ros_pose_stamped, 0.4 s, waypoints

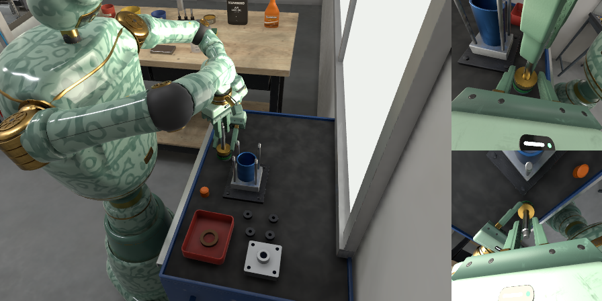R 363 96 116, -1 -1 -100, -50 -87 1, 24. L 362 100 46, 0 -88 -47, -100 0 0, 46. Base. Camera 575 -636 795, -19 68 -71, 97 22 -5
right_pose: {position: {x: 0.3626, y: 0.0956, z: 0.1164}, orientation: {x: 0.966, y: -0.257, z: -0.002, w: 0.003}}
right_gripper: {position: 0.0244}
left_pose: {position: {x: 0.3622, y: 0.1001, z: 0.0460}, orientation: {x: 0.607, y: -0.605, z: 0.363, w: 0.365}}
left_gripper: {position: 0.0460}
base: {forward: 0.0000, left: 0.0000, turn_left: 0.000}

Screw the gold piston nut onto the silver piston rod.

right_pose: {position: {x: 0.3627, y: 0.0962, z: 0.1167}, orientation: {x: 0.734, y: -0.679, z: -0.002, w: 0.004}}
left_pose: {position: {x: 0.3622, y: 0.1003, z: 0.0458}, orientation: {x: 0.608, y: -0.605, z: 0.362, w: 0.365}}
left_gripper: {position: 0.0364}
base: {forward: 0.0000, left: 0.0001, turn_left: 0.000}
